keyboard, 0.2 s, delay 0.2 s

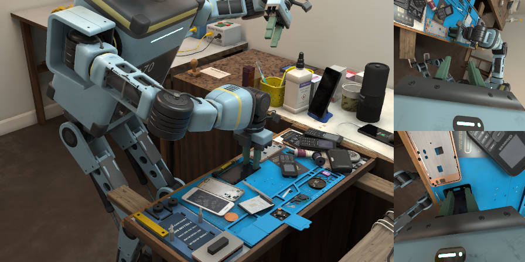R 166 758 1211, 2 100 2, 71 1 -70, 27. L 237 446 1451, -29 69 -66, -47 -70 -53, 41. Base. Camera 1535, 0 47 88, 100 0 0

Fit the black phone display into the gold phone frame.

R> d1 x6
